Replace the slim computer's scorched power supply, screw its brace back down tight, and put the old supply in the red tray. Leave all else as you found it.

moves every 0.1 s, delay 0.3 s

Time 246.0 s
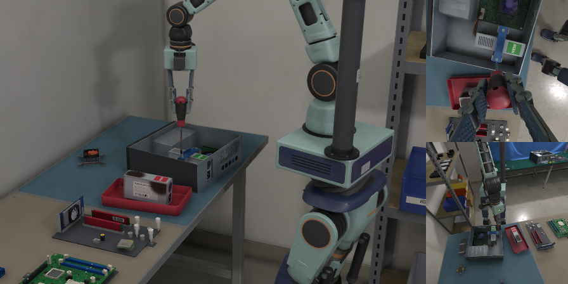C523 R476673728500600500600500494029e547557705

R501505502500502500500
R500506500
R500506500500504500500
R500504500500521500500
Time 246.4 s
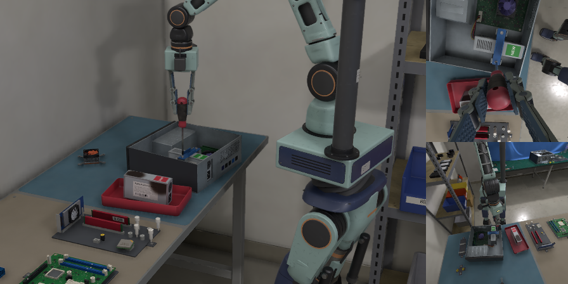C523 R477675729500600500600500491029e547557705

R500503500500540499500
R499503500500550499500
R500503500500553499500
R500503500500555499500
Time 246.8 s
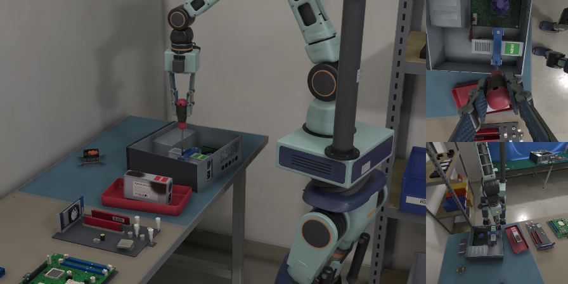C523 R477676729500600500595500469029e546558705

R500504501500555499500
R500504501500556499500
R500504501500556499500
R500504501500556499500
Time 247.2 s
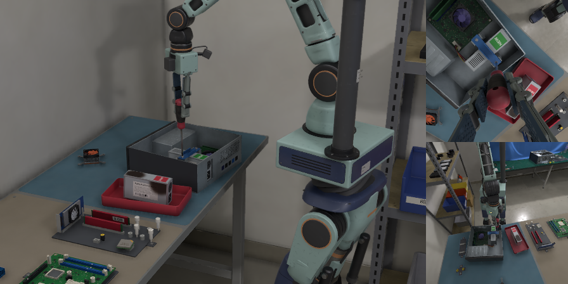C523 R477676729500600500545500411029e544558702

R501504501500556499500
R501504501500555499500
R501504501500556499500
R501504501500556499500
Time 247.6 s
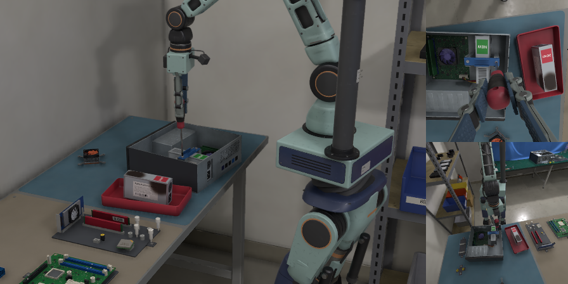C523 R476676730500600500466499406029e542558698

R501504501500556499500
R502504501500556499500
R502504500500556499500
R502504500501555499500
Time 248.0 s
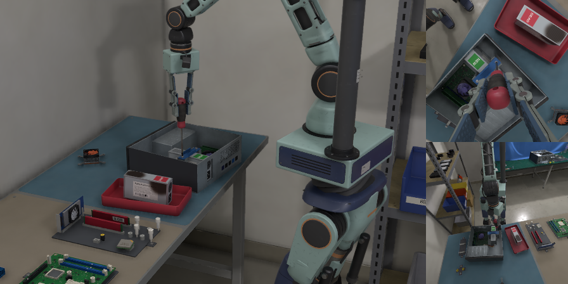C523 R476676730499600499408499462029e541558695

R502504500500556499500
R502504500500556499500
R501504500500556499500e490504486
R501504499500555499500
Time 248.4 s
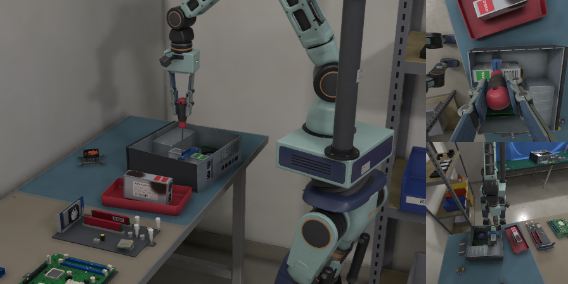C523 R477676730499600500409499542029e539558690

R501504499500555499500
R501504499500555499500
R501503499500551499500
R501499500
